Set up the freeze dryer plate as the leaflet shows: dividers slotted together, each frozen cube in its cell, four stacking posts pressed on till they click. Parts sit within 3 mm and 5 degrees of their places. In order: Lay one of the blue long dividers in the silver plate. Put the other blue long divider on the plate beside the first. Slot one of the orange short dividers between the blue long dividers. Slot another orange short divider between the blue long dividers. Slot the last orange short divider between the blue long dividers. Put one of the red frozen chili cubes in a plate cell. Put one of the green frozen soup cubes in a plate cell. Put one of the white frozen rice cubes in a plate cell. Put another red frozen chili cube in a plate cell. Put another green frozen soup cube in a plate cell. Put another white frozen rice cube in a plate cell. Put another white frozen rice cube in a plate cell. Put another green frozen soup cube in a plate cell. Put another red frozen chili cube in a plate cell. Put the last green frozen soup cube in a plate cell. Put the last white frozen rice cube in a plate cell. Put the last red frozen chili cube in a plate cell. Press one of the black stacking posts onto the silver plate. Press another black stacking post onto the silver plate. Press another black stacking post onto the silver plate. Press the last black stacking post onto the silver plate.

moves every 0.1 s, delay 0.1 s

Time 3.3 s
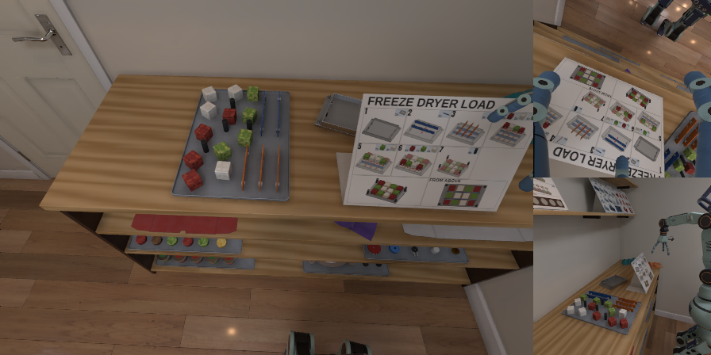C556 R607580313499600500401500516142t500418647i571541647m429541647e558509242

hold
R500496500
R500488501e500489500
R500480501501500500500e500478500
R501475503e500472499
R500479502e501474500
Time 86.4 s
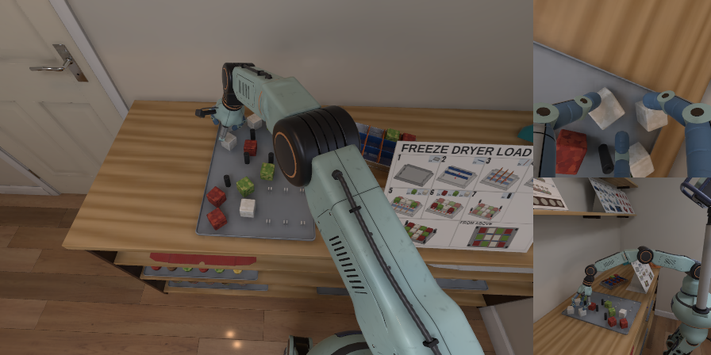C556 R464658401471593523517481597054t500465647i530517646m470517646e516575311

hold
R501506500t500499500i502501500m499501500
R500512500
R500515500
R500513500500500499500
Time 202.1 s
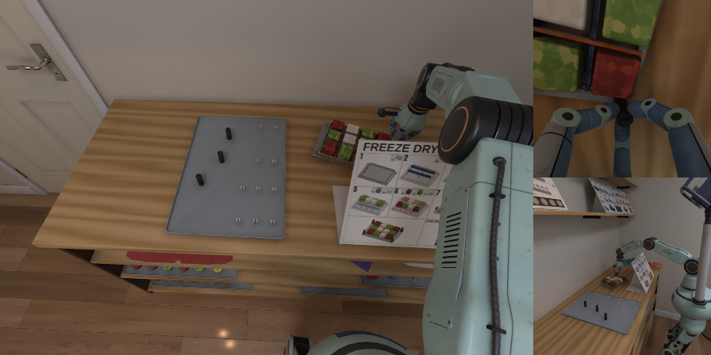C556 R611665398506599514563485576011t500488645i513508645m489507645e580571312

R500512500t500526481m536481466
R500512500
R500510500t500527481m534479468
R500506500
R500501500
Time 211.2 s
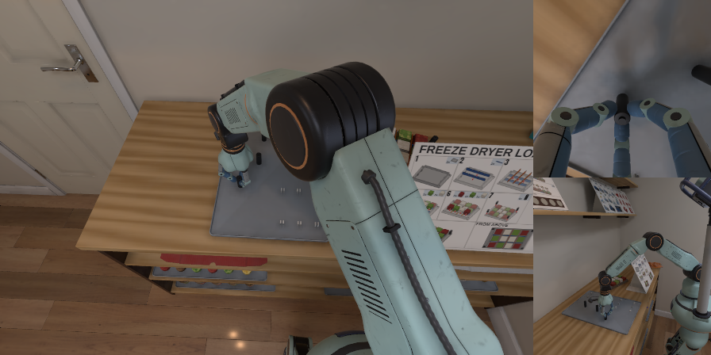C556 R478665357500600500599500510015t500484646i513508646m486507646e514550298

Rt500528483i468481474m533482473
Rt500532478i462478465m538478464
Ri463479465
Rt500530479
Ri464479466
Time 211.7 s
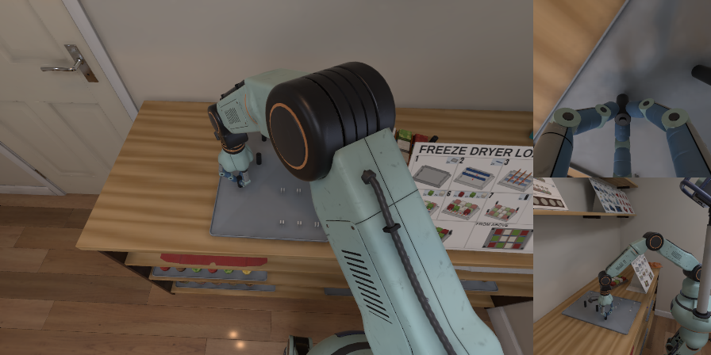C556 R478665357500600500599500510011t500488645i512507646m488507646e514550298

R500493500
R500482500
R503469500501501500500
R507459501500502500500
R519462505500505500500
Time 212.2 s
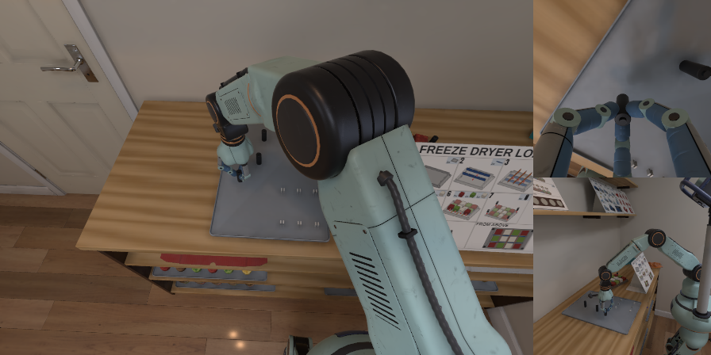C556 R479655357500600501600500509011t500488645i512507646m488507646e516545295

R536478510500511500500
R548491513500515500500
R552496514499516500500
R552497514500515500500
R553498512500515500500
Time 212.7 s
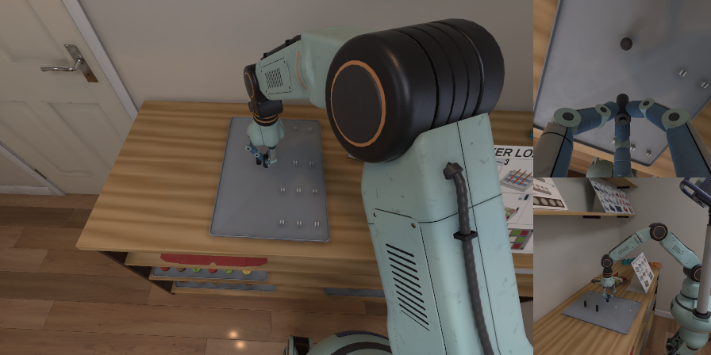C556 R502646363500600500599500485011t500488645i512507646m488507646e528538293

R553497512500516500500
R553497511500516499500
R554498510500516499500
R553499509500516500500
R553499509500516500500
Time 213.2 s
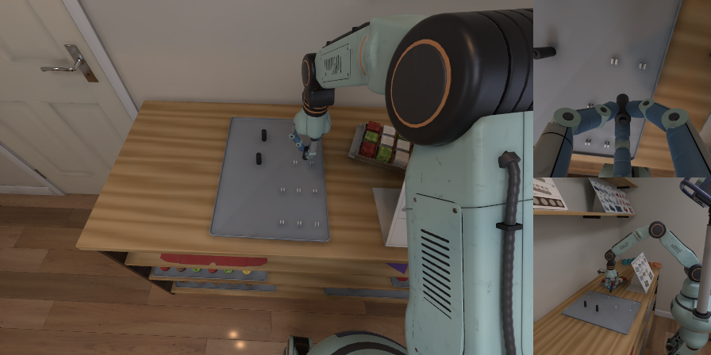C556 R531645369500600500590501457011t500488645i512507646m488507646e542536295

R554499508500516499500
R554499506500516499500
R554499505500516499500
R555499503500516499500
R554500502500516500500
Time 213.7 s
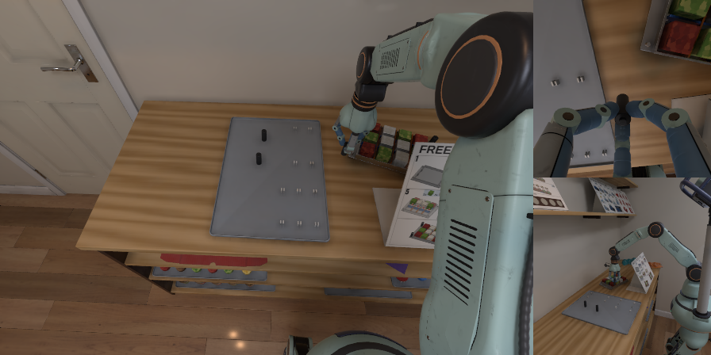C556 R561644372500600500572500431011t500488645i512507646m488507646e555537297

R553501500500516500500
R553502497500516499500i463480466
R554502495500517499500
R554503492500517500500
R554503491500516500500
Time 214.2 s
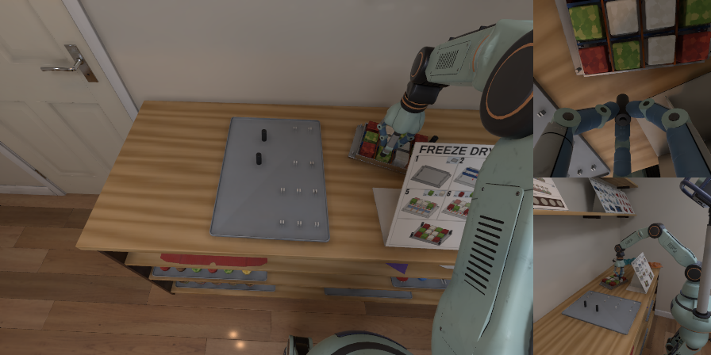C556 R591645371500600500547500412011t500488645i512507646m488507646e569540297

R553503490500515499500
R552504490500516499500
R552504490500516499500
R548510491500514500500
R538519493500511500500
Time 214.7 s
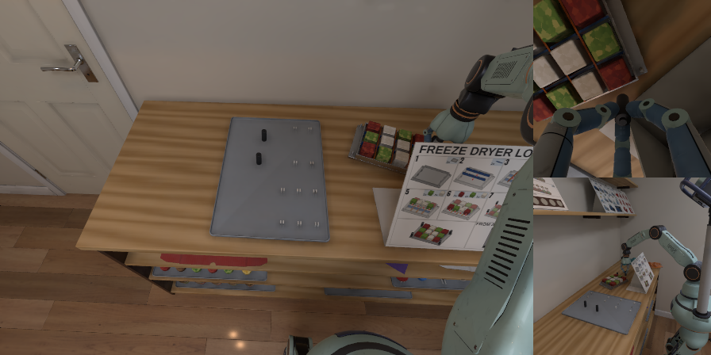C556 R620647365500600500519500402011t500488645i512507646m488507646e583544296

R523525496500507499500
R509524499
R501517500
R499508500
hold
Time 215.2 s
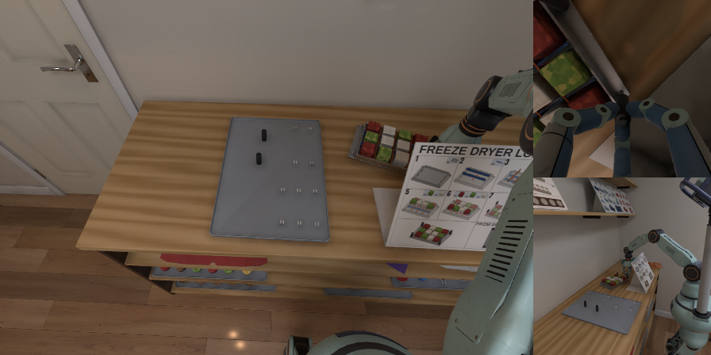C556 R629658364500600500510500401011t500488645i512507646m488507646e590552298

hold
R499504500500501501500
R499507501499501502500
R500507501
R500506501
R500507500
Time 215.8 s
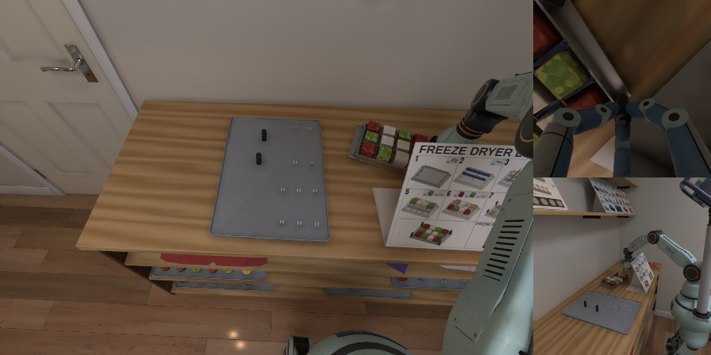C556 R628661364498600499509499400011t500488645i512507646m488507646e591554299

R500508500
R500509500
R500509500
R500509500
R500512499
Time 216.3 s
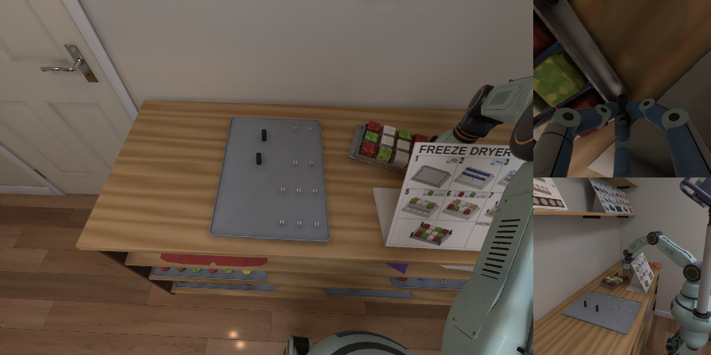C556 R628664364499600499509500400011t500488645i512507645m488507646e592556301

R500512499
R499511499
R499507499
R499502499
R499499500
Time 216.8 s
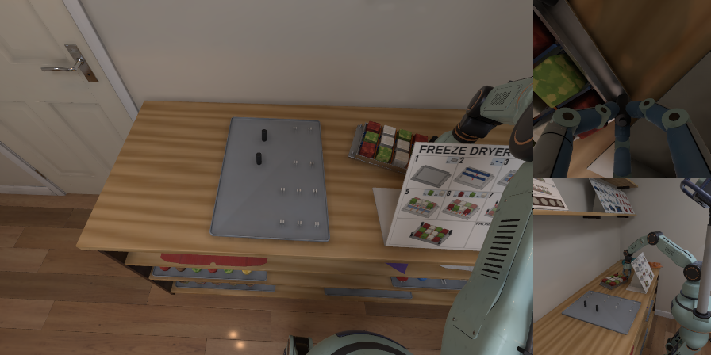C556 R628665365499600500509500400010t500488645i512507645m488507646e592556301

R499498500
R499497499
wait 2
Rt500516491i479488486m521487486
R499496500t500499500i499500500m501500500
R499494500t500498500i502501500m498501500
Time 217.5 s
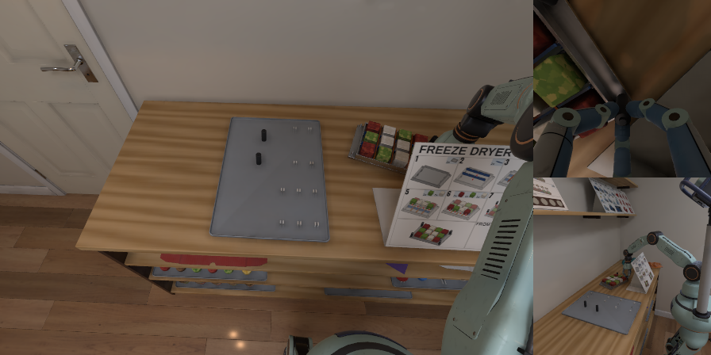C556 R628664364498600499509499400011t500487645i512507646m488507646e591556300

R500490500t500496500i503502500m497502500
R500484499t500494500i505503499m494503499
R499479499t500492501i505504500m493503500
R494475501500499500500t500495500i504503500m495502500
R486473502500497500500t500497501
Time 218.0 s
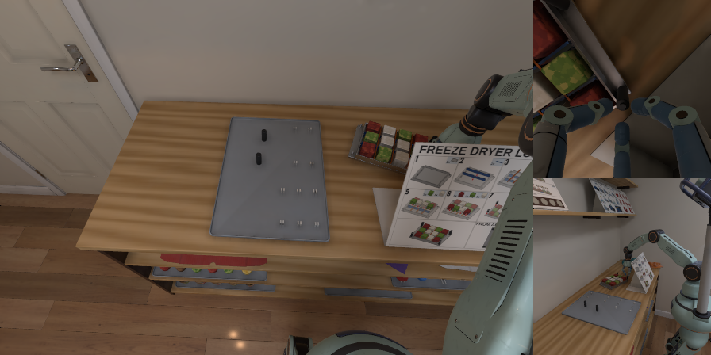C556 R628656364499600500509500400027t500479646i518511646m481511646e590553299

R471482503500495500500t500499500
R457494504500493500500
R449500506500492500500
R449501506500491500500
R449501506500491501500
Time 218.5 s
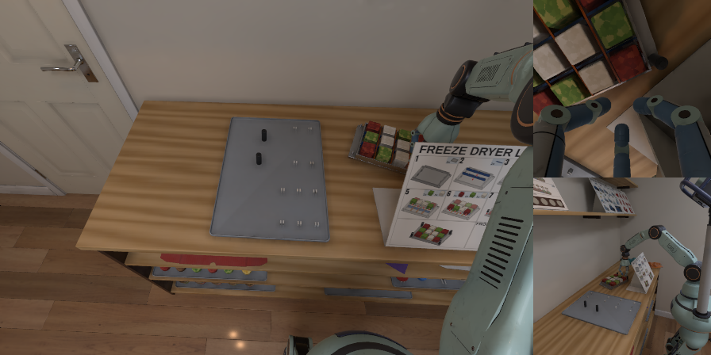C556 R608650367499600500521500402030t500477646i520512646m480511646e580544297

R448501505500492501500
R449501505500492500500
R449501506500491500500
R449502506500491501500
R450501506500492501500
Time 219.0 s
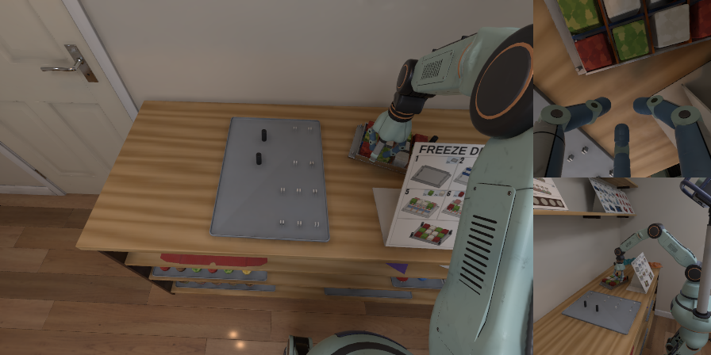C556 R579651370499600500537500407030t500477646i520512646m480511646e567540298

R449501505500492500500
R448501505500492500500
R449501506500491501500
R449501506500491501500
R450502506500492500500
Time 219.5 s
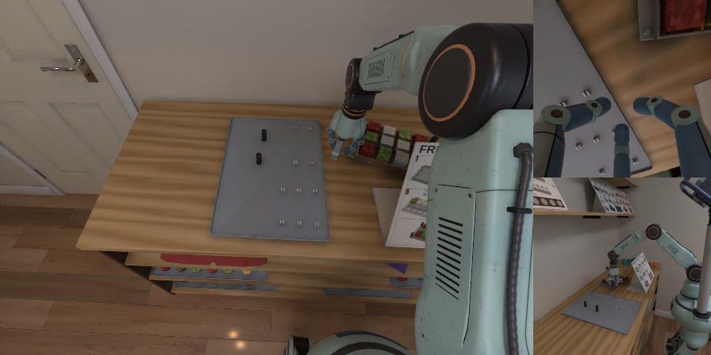C556 R551651373499600499552500415030t500477646i520512646m480511646e553540300

R448502506501492500500
R449501505501492501500
R449500505500491501500
R450501506500491500500
R448502507500492500500
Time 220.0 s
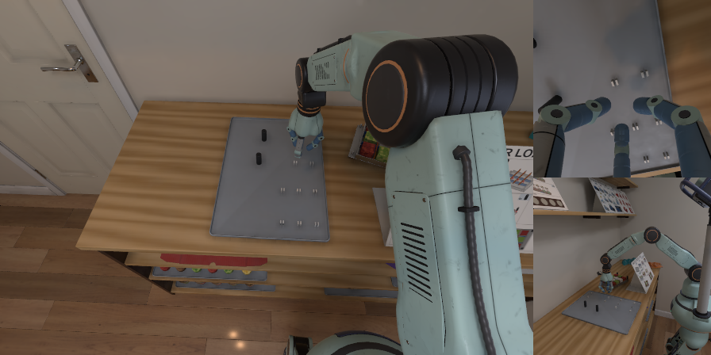C556 R523652376500600500565500424030t500477646i520512646m480511646e540544302

R448502505500492500500
R450502505500492501500
R456506505501492501500
R463511504501493500500
R478515503
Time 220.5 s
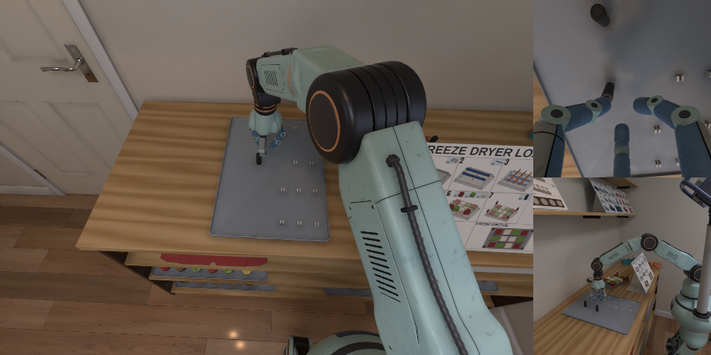C556 R496654379500600500576500435030t500477646i520512646m480511646e526553305

R492517501500499501500
R499511500
hold
hold
R500500500
hold
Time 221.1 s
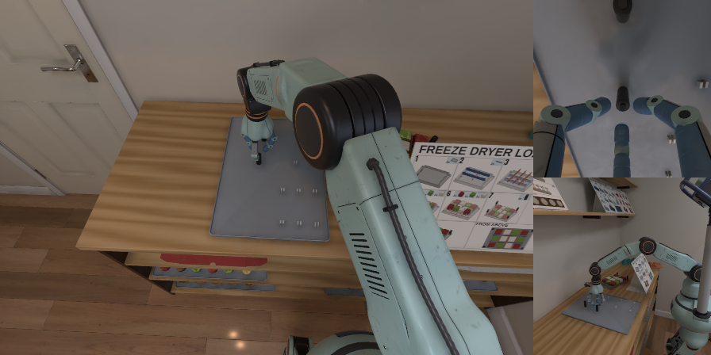C556 R493660379499600500577500436030t500477646i520512646m480511646e523559307

hold
R500507500
R500514500500500499500
R500516500
R500513500
R501507500
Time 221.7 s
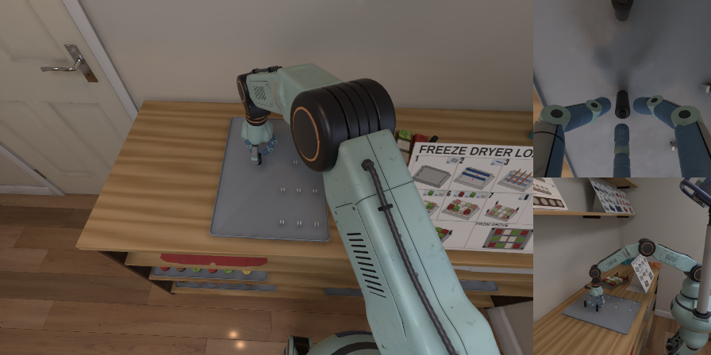C556 R493664379500600500577500437030t500477646i520512646m480511646e522561308

R501503500
hold
hold
Rt500505500i496497500m504498500
Rt500511500i491494500m510495500
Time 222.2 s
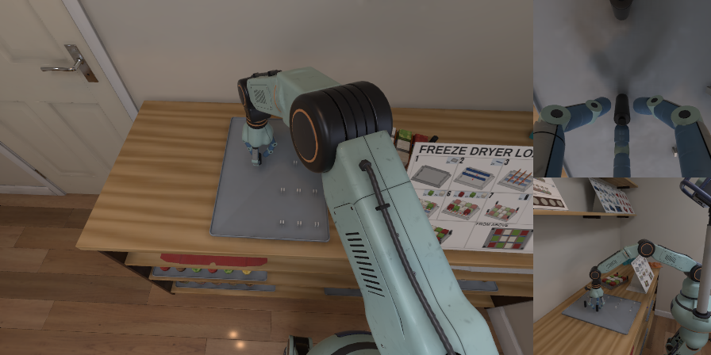C556 R493666379500600500577500436030t500477646i520512646m480511646e522562308

Rt500511500i491494500
Rt500504499i495497498m505497498
Rt500514492i482490488m518490488
Rt500525483i469483474m531482474
Rt500530478i464480467m536480467
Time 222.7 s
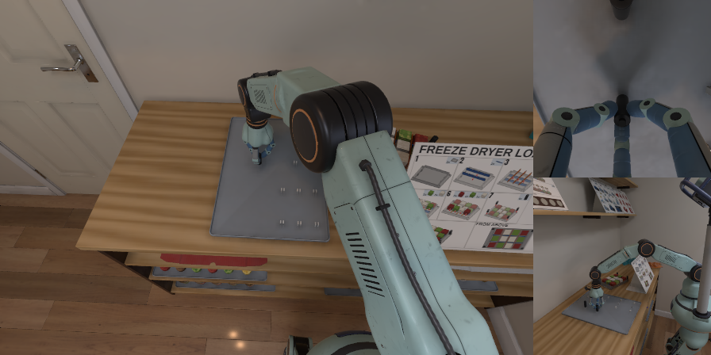C556 R493666379500600500577500436012t500486646i512507645m487507645e522562308

Rt500529479
R500498500
R500487500m535479467
R500475500t500528481
R503463500500499500500
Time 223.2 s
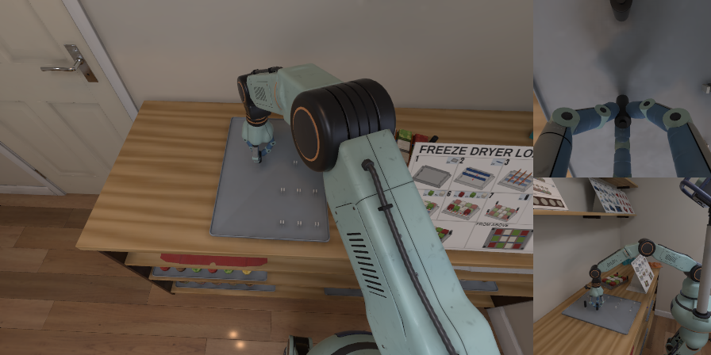C556 R493662379500600500577500436011t500488644i512507645m488507645e522561307

R511459501500498499500
R528471503500495500500
R545487505499492500500
R553496506499490500500
R554499506500490500500
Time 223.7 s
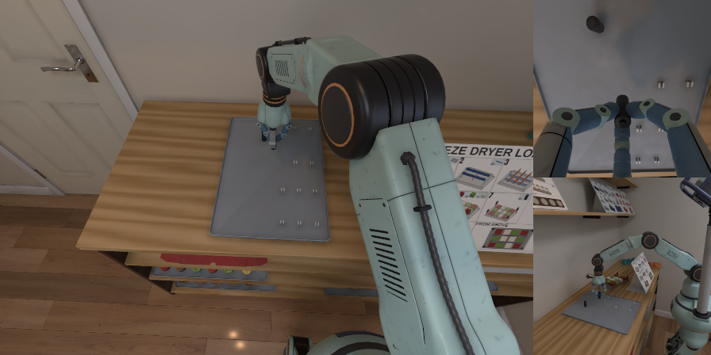C556 R507648381500600500583500444011t500488644i512507645m488507645e529551304

R554500506500490500500
R554501505499490499500
R555500506500490499500
R554500506500490500500
R554500505500490500500
